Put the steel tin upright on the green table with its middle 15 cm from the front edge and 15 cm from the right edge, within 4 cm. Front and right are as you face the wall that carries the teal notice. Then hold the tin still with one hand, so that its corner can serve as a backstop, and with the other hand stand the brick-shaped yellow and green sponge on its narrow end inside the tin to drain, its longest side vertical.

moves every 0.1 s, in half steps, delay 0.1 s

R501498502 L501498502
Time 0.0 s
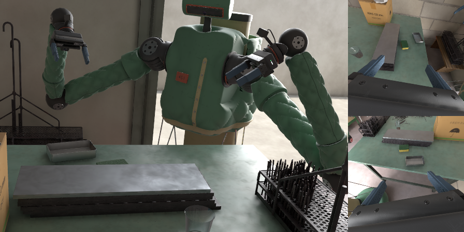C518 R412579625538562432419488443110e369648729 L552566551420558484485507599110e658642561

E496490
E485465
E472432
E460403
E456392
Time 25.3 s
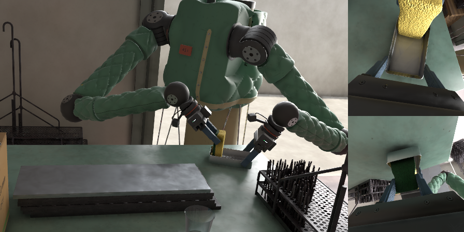C518 R553627577575565487517500599051e410631645 L576641575449586509518500598089e691641648

R499504502
hold
hold
hold
R499498502498500501540
R499498502498500501540
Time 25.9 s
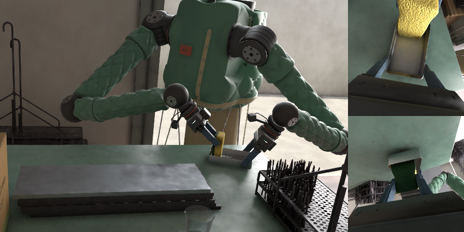C518 R552628577575565487517500599051e410632646 L576641575449586509518500598089e691641648

R501496502500500500540
R501496502
hold
R499498502
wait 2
R495492504e494492495
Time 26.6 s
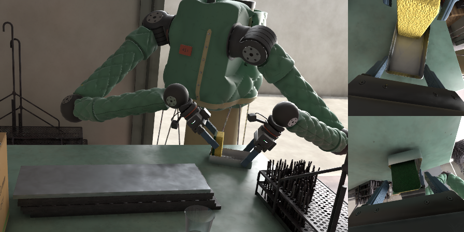C518 R552628577575565487517500599095e410632646 L576641575449586509518500598089e691641648

R487486504
R475476506
R465468509 L501498502500500500521
R454458512
R445450513
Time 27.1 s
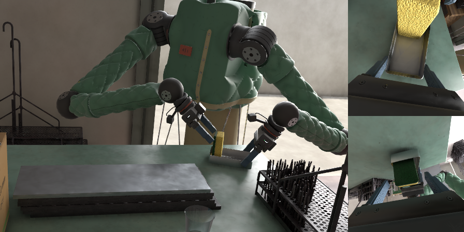C518 R546623578575565487517500599095e406629647 L576641575449586509518500598089e691641648

R439442512
R436440511 L499496502
R439446512
R449454511
R463464509 L504490501
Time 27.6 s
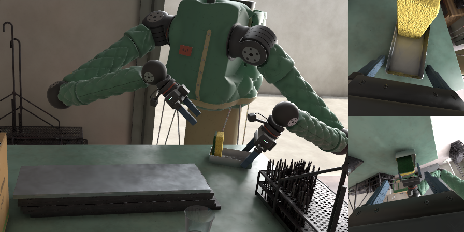C518 R530609581575565487517500598095e394621653 L576641575449585509518500598110e691641648

R479478506 L511482501
R491490505 L518466499
L527450498
L538434495
L544424493
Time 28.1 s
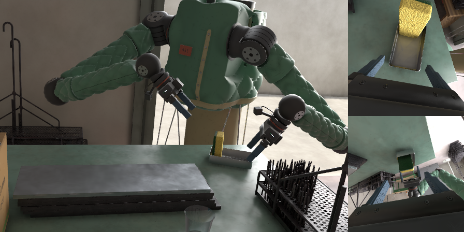C518 R526605582575565487517500599095e390618655 L581633574449585509518500598110e693639647

L544422495e524464476
L539430497e541440477
L527448498e536446481
L515468500
L507484502
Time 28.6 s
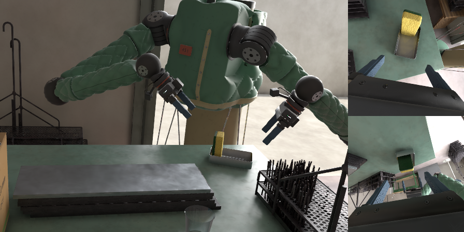C518 R526605582575565487517500599095e390618655 L591617572449585509518500598110e700628643

hold
hold
hold
hold
hold
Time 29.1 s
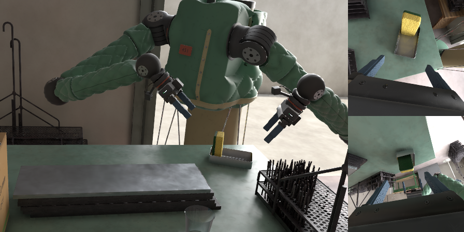C518 R526605582575565487517500599095e390618655 L591616572449585509518500598110e700628643

hold
hold
hold
hold
hold
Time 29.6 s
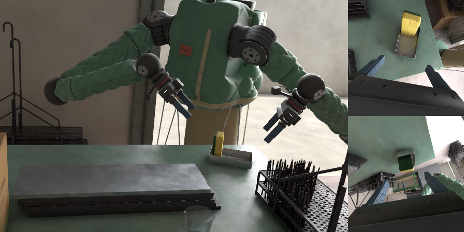C518 R526605582575565487517500599095e390618655 L591616572449585509518500598110e700628643

done
